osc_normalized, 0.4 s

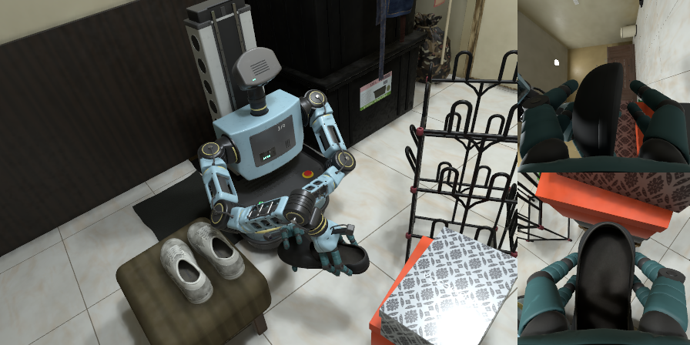R 646 -163 422, 31 35 -88, 55 -83 -13, 65, tips 19 -38 131, 19 44 131, -19 43 131, -19 -43 131. L 546 -251 417, 84 -51 17, 21 2 -98, 69, tips 19 43 130, 19 -42 131, -19 -47 131, -19 44 131. Camera 1122 -607 1260, -70 36 -62, 56 81 -17

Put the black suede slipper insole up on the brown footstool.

[0.000, 0.000, 0.000, 0.000, 0.000, 0.000, 0.10, 0.000, 0.000, 0.000, 0.000, 0.000, 0.000, 0.000, 0.000, 0.000, 0.000, 0.000, 0.000, -0.022, 0.016, -0.006, 0.000, 0.000, 0.000, -0.25, 0.000, 0.000, 0.000, 0.000, 0.000, 0.000, 0.000, 0.008, 0.000, 0.000, -0.011, 0.002]
